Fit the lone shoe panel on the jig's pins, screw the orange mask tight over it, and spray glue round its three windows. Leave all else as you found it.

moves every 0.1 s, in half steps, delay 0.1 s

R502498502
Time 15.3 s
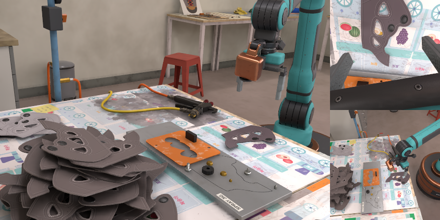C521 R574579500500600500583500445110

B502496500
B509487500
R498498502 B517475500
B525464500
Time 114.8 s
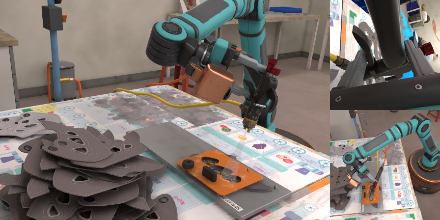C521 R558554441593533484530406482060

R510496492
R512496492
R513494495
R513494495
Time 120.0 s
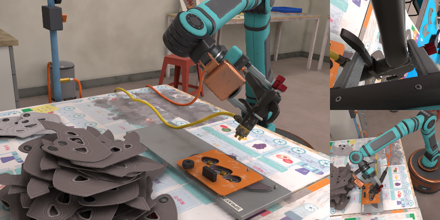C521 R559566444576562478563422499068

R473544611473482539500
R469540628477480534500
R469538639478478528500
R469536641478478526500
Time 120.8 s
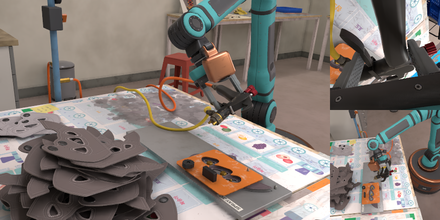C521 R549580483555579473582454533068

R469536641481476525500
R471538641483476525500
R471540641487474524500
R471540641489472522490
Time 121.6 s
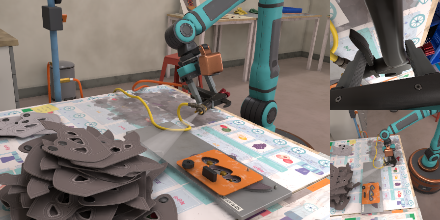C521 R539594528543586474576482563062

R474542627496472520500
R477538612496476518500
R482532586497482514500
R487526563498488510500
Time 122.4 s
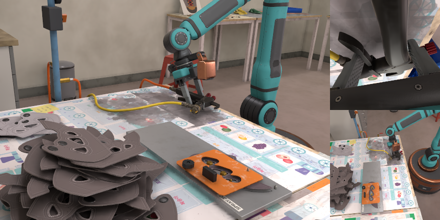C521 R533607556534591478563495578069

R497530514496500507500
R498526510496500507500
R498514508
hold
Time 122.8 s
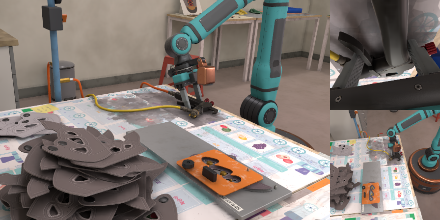C521 R532612558531592476563499578069

hold
R502498500
hold
hold
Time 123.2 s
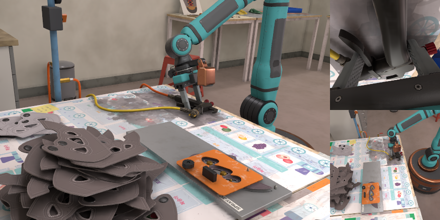C521 R532613558530592476563500578069

hold
hold
hold
R502496500500500500510
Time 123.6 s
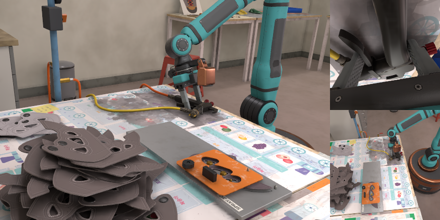C521 R532613558530592476563500578069

hold
hold
hold
hold
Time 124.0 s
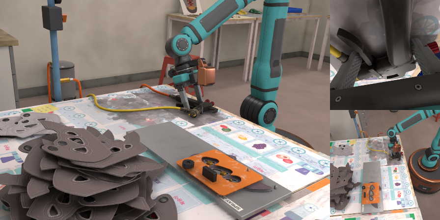C521 R532612558530592476563500578079

R500492502
R495482505
R490468508
R487454514
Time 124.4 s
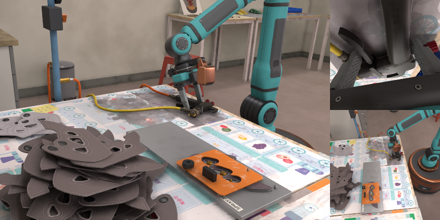C521 R532611558530592476563500578079

R487444516498502498500
R489436516496504497531
R497424516492512490500
R509408516484520480500
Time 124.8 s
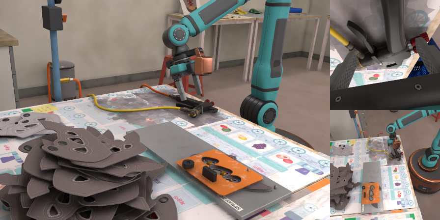C521 R530602561531592474564500577103

R519390518473530472500
R525380519466536468500
R527378520463538470500
R525384517465536472500
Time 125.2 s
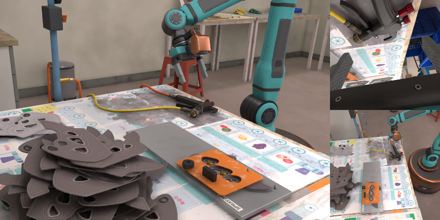C521 R532585564538582456576500565110

R520406514470528477500
R514432509477520483500
R509458506486512491500
hold
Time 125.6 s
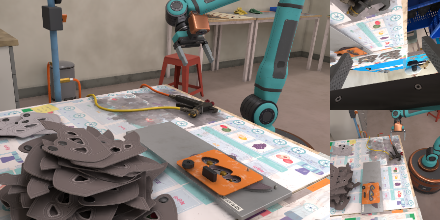C521 R535571566539569439585500553110

hold
hold
hold
hold
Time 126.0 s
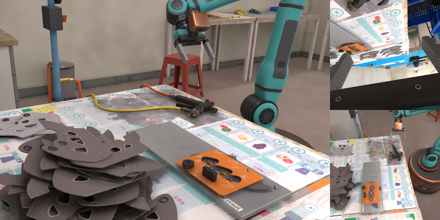C521 R535569566539567437586500552110

hold
hold
hold
hold
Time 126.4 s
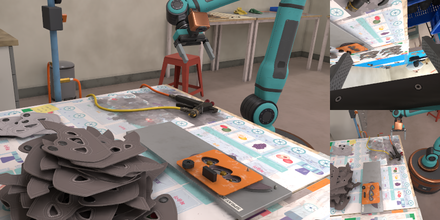C521 R535569566539567437586500552110

hold
hold
hold
hold
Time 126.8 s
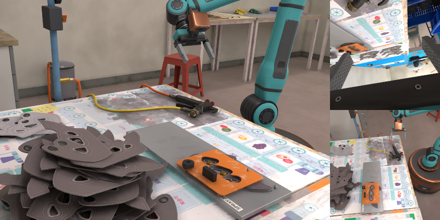C521 R535569566539567437586500552110

hold
hold
hold
hold
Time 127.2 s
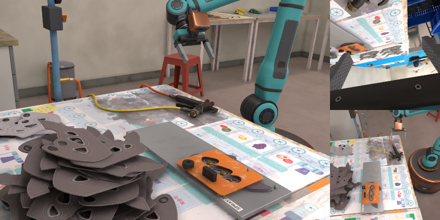C521 R535569566539567437586500552110

hold
hold
hold
hold
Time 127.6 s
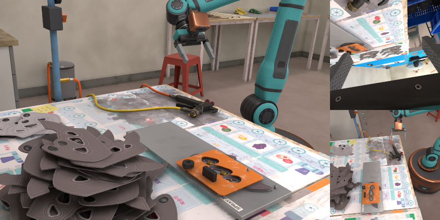C521 R535569566539567437586500552110

hold
hold
hold
hold
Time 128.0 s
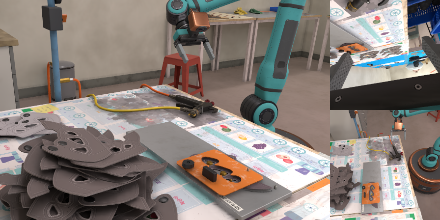C521 R535569566539567437586500552110

hold
hold
hold
hold
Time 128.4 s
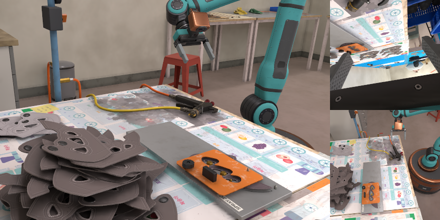C521 R535569566539567437586500552110

hold
hold
hold
hold
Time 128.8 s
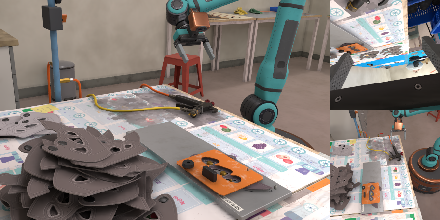C521 R535569566539567437586500552110

done
